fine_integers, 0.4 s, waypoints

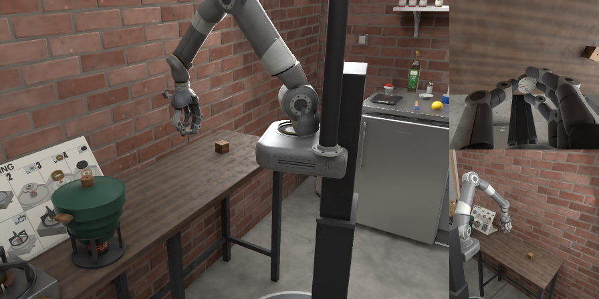R 529 -122 222, -2 -7 -100, -26 -96 7, 34, tips 0 -23 174, 30 11 174, 0 34 180, -30 12 174. Camera -157 1295 762, 32 -87 -37, -94 -34 -2
52912,-12221,22215,30462,-3971,-142,3375,0,-2300,17405,3034,1109,17401,0,3405,17991,-3034,1180,17386

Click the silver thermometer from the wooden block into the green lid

54384,2182,25531,30471,-3863,-153,1899,0,-589,16755,3034,1141,17389,0,476,17051,-3034,1207,17415
